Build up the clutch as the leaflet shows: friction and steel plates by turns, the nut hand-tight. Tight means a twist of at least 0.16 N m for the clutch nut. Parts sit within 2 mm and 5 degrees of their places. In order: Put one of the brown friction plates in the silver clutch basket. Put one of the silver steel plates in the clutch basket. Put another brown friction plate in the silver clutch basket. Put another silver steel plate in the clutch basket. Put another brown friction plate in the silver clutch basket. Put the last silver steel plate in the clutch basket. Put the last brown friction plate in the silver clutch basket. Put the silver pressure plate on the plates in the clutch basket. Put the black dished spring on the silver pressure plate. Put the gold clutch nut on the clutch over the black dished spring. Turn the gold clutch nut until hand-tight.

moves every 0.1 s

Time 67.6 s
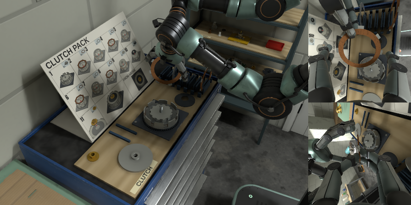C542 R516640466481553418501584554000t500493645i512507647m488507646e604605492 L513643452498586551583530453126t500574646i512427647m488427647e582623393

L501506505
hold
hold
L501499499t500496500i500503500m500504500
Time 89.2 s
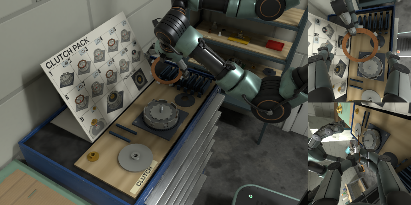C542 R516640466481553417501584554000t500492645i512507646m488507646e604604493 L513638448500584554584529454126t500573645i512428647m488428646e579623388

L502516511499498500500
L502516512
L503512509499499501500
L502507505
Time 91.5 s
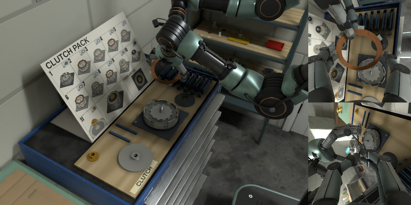C542 R516640466481553417501584554000t500491645i512507647m488507646e604604493 L513645453498585552585529455113t500566646i512435647m488439647e583624393

Rt500498500i500503500m500503500
Rt500497500i500504500m500504500
Rt500496500i500506500m500505500
Rm500504500
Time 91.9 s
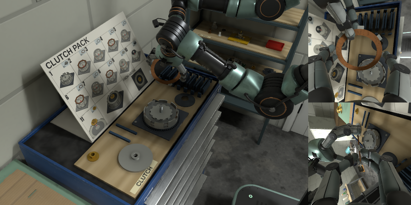C542 R516640466482553417501584554006t500488645i512511647m488511646e604604493 L513645453498585552585529455112t500566646i512435647m488439647e583624393

hold
Rt500499500
Rt500499500
R502498500
R502497501
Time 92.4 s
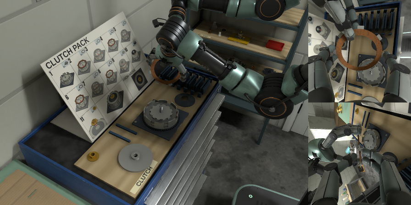C542 R516639466481553417501584554012t500485645i512514647m488514646e604604493 L513645453498585552585529455112t500566646i512435647m488439647e583624393

R505494508
R510489518
R518488525502498503500 L502499499
R527490526504495507500 L502500499499500500500
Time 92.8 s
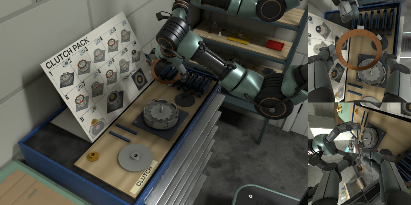C542 R520636474481554418497583555012t500485645i512514647m488514646e606607495 L513645453498585552585529455112t500566646i512435647m488439647e583624393

R534495525507492512500 L500503494495499499500
R540496526511488518500 L498507488490499499500
R544497526513485522500 L496513479484499499500
R544497526514484524500 L495518473480499499500
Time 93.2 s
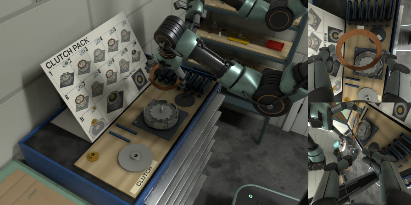C542 R537635485479562424467568565012t500485645i512514647m488514646e618617498 L512650447499593537586520452112t500566646i512435647m488439647e581623394

R545498527515483525500 L494522469478499499500
R544498527515483525500 L494523470477499499500
R541500525514483525500 L495523473479499499500i500513502
R537503523515482525500 L496522479483500499500
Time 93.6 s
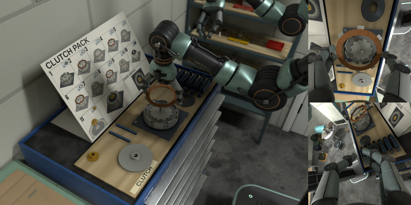C542 R554635496472569433432535564012t500485645i512514647m488514646e635625505 L509660434501600508586503450112t500566646i512435647m488439647e579621397

R529510517514484524500 L498521487490500500500
R519520510512486521500 L499519494495500501500
R510524504509489516500 L501516497
R503520500507492511500 L501510499
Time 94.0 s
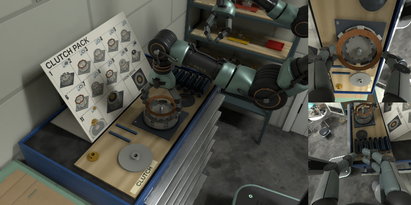C542 R560643500465571439415504553012t500485645i512514647m488514646e650629509 L509668432501600501586500450112t500566646i512435647m488439647e579621397

R501513499504496506500 L500504499
hold
hold
hold
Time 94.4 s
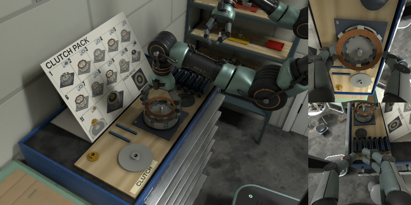C542 R560646500464571439414500551012t500485645i512514647m488514646e652630507 L508669432500600501586500450112t500566646i512435647m488439647e580621397

hold
hold
R500499499
R500499498
R500499498
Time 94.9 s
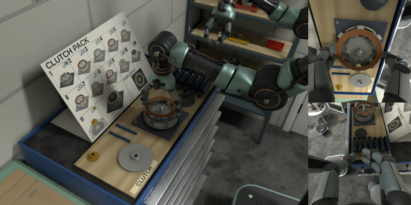C542 R560645500464571439414500551012t500485645i512514647m488514646e651630507 L508669432500600501586500450112t500566646i512435647m488439647e580621397

hold
L501499499
hold
L501500499
L501501499t500490501
L502503499501500499500
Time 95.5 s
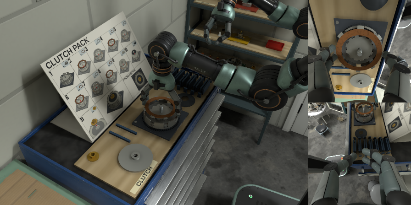C542 R560645500464571439414500551012t500485645i512514647m488514646e651630507 L508669432500600501586500450112t500566646i512435647m488439647e580621397

L502504499502500499500
L502504499
L501502499501500499500
hold
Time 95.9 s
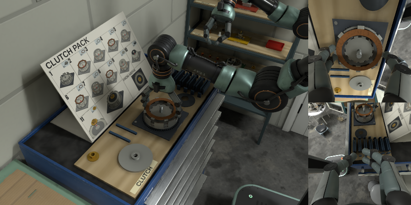C542 R560645500464571439414500551012t500485645i512514647m488514646e651630507 L509671432502600503586500450112t500566645i512436647m488439647e580621396

hold
L501499499t500495501i500506501m500502500
Lt500500501i500500501m500500501
Lt500501500i500499500m500498500
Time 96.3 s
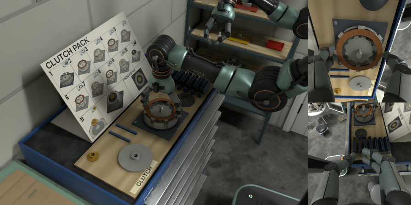C542 R560645500464571439414500551012t500485645i512514647m488514646e651630507 L509671432502600503586500450114t500568645i512434646m488439647e579621396

Lt500502500i500498500m500497500
Lt500503500i500497500m500496500
Lt500504500i500496500m500493499
Lt500502500i500498500
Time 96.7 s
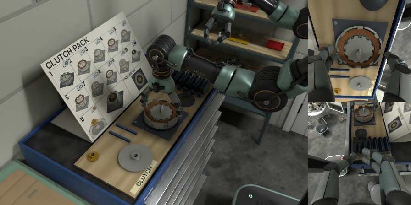C542 R560645500464571439414500551012t500485645i512514647m488514646e651630507 L509671432502600503586500450122t500571645i512430646m488434647e579621396

hold
Lt500499500m500498500
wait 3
L501494499
L501486499
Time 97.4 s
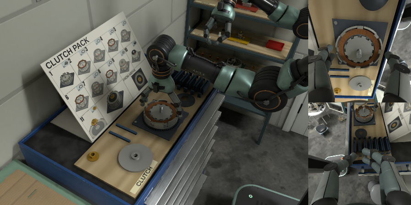C542 R560645500464571439414500551012t500485645i512514647m488514646e651630507 L509670432502600503586500450125t500571645i512430646m488430647e579621396

L501481499
L501482499
L501487500
L501493500
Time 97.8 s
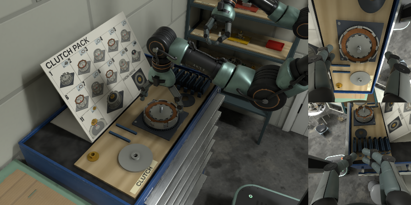C542 R560645500464571439414500551012t500485645i512514647m488514646e651630507 L509664432502600503586500450125t500571645i512430646m488430647e579620396

hold
hold
hold
Lm500499500
Lt500502500i500499500m500498500
Lt500503500i500497500m500497500
Lt500503500i500497500m500497500
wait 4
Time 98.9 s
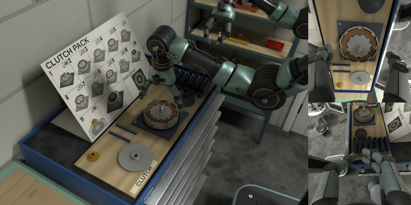C542 R560645500464571439414500551012t500485645i512514647m488514646e651630507 L509663432502600503586500450126t500575645i512426646m488426646e578620397

L498495494498500501500t500495500i500505500m500504500
L495492487497500502500t500487500i500513500m500512500
L489493475498500502500t500488500i500512500m500512500
L484498464499500501500t500490500i500512500m500511500
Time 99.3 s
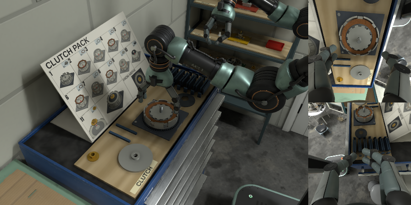C542 R560645500464571439414500551012t500485645i512514647m488514646e651630507 L505661425500600500586500450107t500563645i512439647m488438647e577620394

L479499454t500493500i500512500m500511500
L476499449t500495500i500512500m500511500
L475501446t500495500i500512500m500511500
L476504449t500494500i500512495m500511498
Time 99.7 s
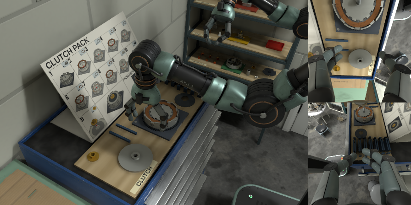C542 R560645500464571439414500551012t500485645i512514647m488514646e651630507 L495662404500600500586500449087t500556646i512453646m488451647e570618380

L478511453t500493500i500512490m500511494
L482519461t500491500i500513485m500512488
L489526473t500491497i500511489m500513486
L494528485t500491494i500509494m500511490
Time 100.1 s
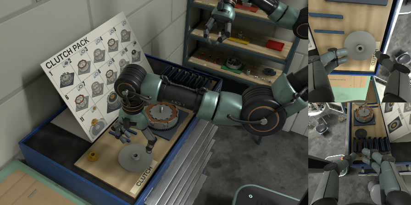C542 R560645500464571440414500551012t500485645i512514647m488514646e651630507 L488671390501600500586500450059t500545644i512470632m488468634e565615370

L498522494t500491490i500503498m500505495
L500513498t500488487i500503499m500502498
L501505500t500489490m500503500
Lt500491494m500503500
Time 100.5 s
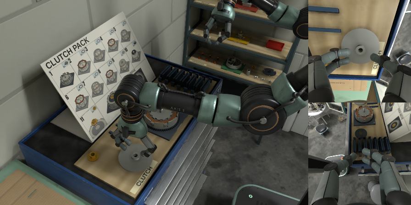C542 R560645500464571439414500551012t500485645i512514647m488514646e651630507 L487676389500600500586500450041t500531631i512473631m488472631e565615370

L502499500t500500503i500502500m500501500
Lt500503504i500504499m500503499
Lt500501499i500501500m500501500
Lt500498496i500499500
hold
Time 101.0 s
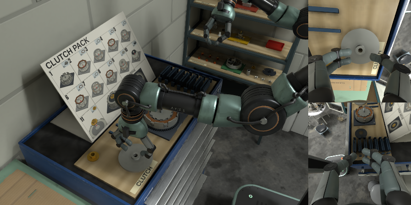C542 R560645500464571439414500551012t500485645i512514647m488514646e651630507 L487676389500600500586500450039t500530631i512475630m488474631e565615370

L501501500t500497499
L501504501
L501508501
L501512500
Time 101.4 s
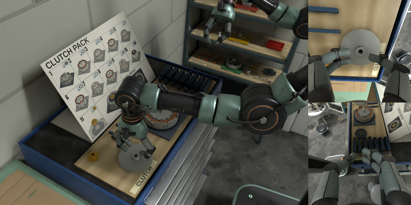C542 R560645500464571439414500551012t500485645i512514647m488514646e651630507 L487678389500600500586500450037t500528630i512474630m488474631e565615371

L501514500
L501510500
L502505500
hold
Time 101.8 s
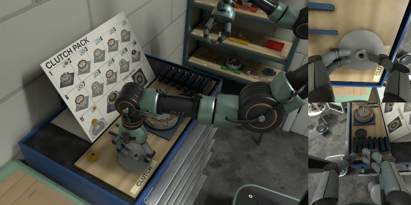C542 R560645500464571439414500551012t500485645i512514647m488514646e651630507 L487683390500600500586500449037t500528630i512474630m488474631e564614372

hold
hold
L501499499t500496500i500504500m500504500
Lt500495500i500505500m500505500
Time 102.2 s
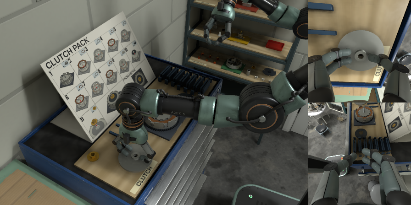C542 R560645500464571439414500551012t500485645i512514647m488514646e651630507 L487683389500600500586500450033t500526630i512476630m488476631e565615372

Lm500505500
Lt500497500i500505500m500505500
Lt500502500i500505501m500505500
Li500505500m500505500
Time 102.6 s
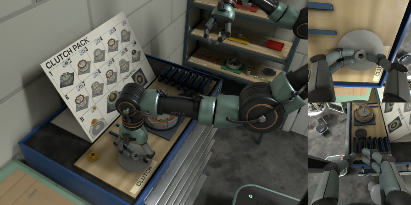C542 R560645500464571439414500551012t500485645i512514647m488514646e651630507 L487683389500600500586500450025t500524630i512481631m488482631e565615372

Li500505500m500505500
R501499500 Li500505500m500505500
Li500505500m500505500
Li500505500m500505500
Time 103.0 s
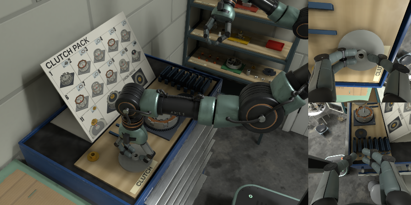C542 R560645500464571439414500551012t500485645i512514647m488514646e651630507 L487683389500600500586500450021t500525630i512487631m488487631e564615372

Lt500497500i500501500m500501500
Lt500494499i500501499m500501499
Lt500491497i500503498m500503498
Lt500490495i500506496m500506496
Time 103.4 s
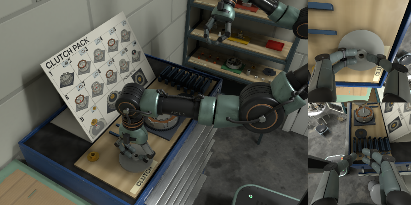C542 R560645500464571439414500551012t500485645i512514647m488514646e651630507 L487683389500600500586500450018t500522629i512487631m488487631e565615372

Lt500492496
Lt500490497i500509496m500509496
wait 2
L501493501
L502484503
L506470511
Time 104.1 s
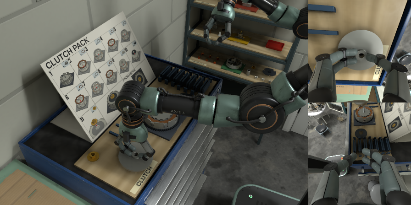C542 R560645500464571439414500551012t500485645i512514647m488514646e651630507 L487681390500600500586500450017t500522631i512488632m488488632e565615371

L512459521
L520458537
L526466549
L528478556
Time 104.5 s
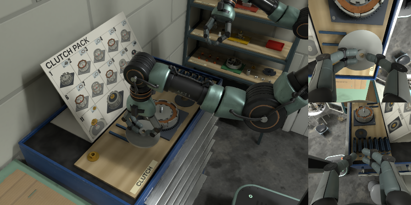C542 R560645500464571440414500551012t500485645i512514647m488514646e651630507 L494666403500600500586500450017t500522631i512488631m488488632e569618377

L528489558
L527497555
L525499550t500490493
L519503535
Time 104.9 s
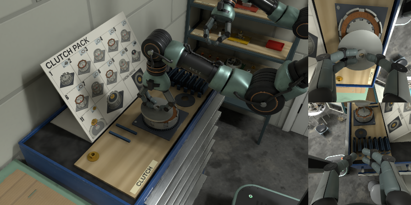C542 R560645500464571439414500551012t500485645i512514647m488514646e651630507 L505663427500600500586500450017t500522631i512488631m488488632e577620394

L512506521
L506505509
hold
hold
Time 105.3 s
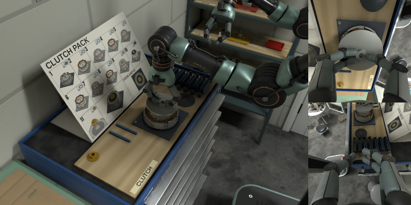C542 R560645500464571439414500551012t500485645i512514647m488514646e651630507 L508665432500600500586500450017t500523631i512488631m488488632e579620398

hold
hold
hold
L501499500500500499500
L500500500499500496500
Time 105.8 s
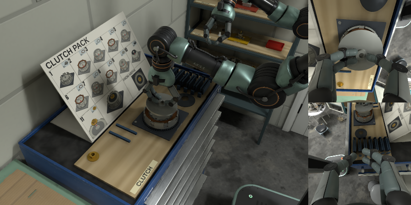C542 R560645500464571439414500551012t500485645i512514647m488514646e651630507 L508665432501600500586499450017t500523631i512488631m488488632e579620398

L499500500498500494500
L498500500498500493500
L499500500499500495500
L500501499500500497500
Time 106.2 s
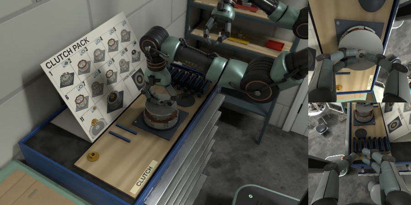C542 R560645500464571439414500551012t500485645i512514647m488514646e651630507 L507666433509600497586491450017t500523631i512488631m488488632e574616399

L502503499500500499500
L502503499
L502504500
L501505500
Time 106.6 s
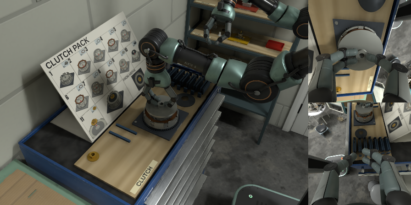C542 R560645500464571439414500551012t500485645i512514647m488514646e651630507 L508668433510599497586490450018t500523631i512488631m488488632e573616399

L501505499
L501504499
L501504499
L501504499
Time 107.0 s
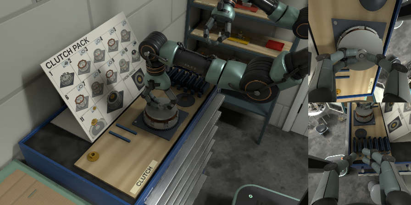C542 R560645500464571439414500551012t500485645i512514647m488514646e651630507 L507670433510599497586490450018t500523631i512488631m488488632e573616399

L501505499
L501505499
L501504499
L501503499
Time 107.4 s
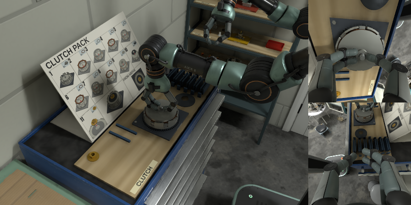C542 R560645500464571439414500551012t500485645i512514647m488514646e651630507 L507673433510599497586490450018t500523631i512488631m488488632e573616399

L501503499
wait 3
Lt500495497i500504498m500504498
Lt500501500i500501500m500501500
Lt500502500i500498500m500498500
Lt500503500i500497500m500497500
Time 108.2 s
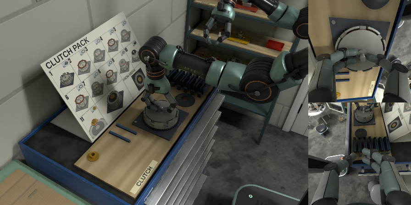C542 R560645500464571439414500551012t500485645i512514647m488514646e651630507 L507674433510599497586490450019t500524630i512487631m488488632e573616399

Lt500504500i500494500m500494500
Lt500508500i500487499m500486499
Lt500504499m500488499
Lt500500499
